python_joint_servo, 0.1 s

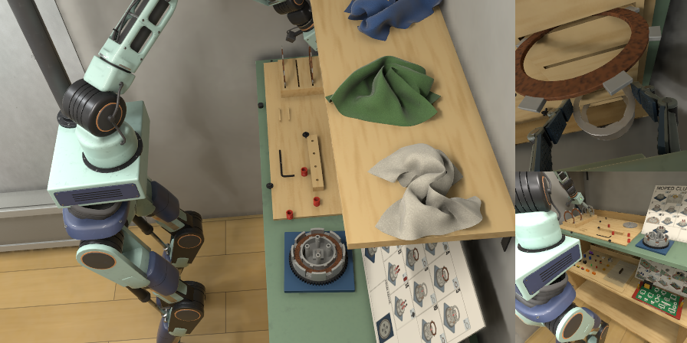R joints -45 53 -15 80 -28 23 64, 668 332 927, 57 -3 -82, 4 100 -1, 105. Torso joints 399. Base. Camera 412 -1011 2109, -2 63 -77, 99 -8 -9
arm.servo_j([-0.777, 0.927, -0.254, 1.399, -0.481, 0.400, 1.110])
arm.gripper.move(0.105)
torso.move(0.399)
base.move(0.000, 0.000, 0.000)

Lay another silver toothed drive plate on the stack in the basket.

arm.servo_j([-0.774, 0.889, -0.247, 1.408, -0.480, 0.423, 1.089])
arm.gripper.move(0.100)
